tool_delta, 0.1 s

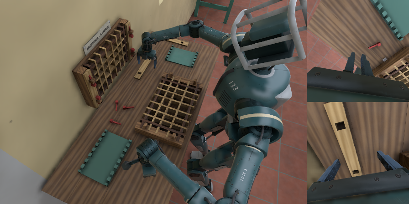R -32 993 1042, 0 100 -2, 92 0 -39, 108. L -11 867 275, 0 100 0, -14 0 99, 18. Base. Camera 1039, 1 81 59, 100 -1 0

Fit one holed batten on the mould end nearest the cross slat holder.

R501499500501502500500 L500500500 B500500500
